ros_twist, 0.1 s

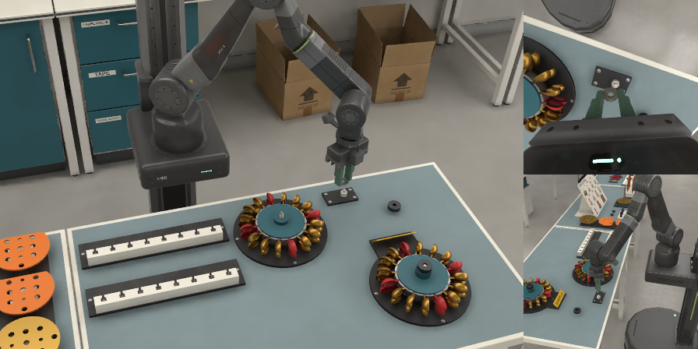R 386 387 67, 0 0 -100, -41 91 0, 26. Base. Camera 1700 -256 1313, -72 23 -65, 27 96 3

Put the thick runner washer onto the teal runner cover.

twist: {linear: {x: 0.092, y: -0.210, z: 0.103}, angular: {x: 0.00, y: 0.00, z: 0.00}}
gripper: {position: 0.001}
cmd_vel: {linear: {x: 0.000, y: 0.000}, angular: {z: 0.00}}
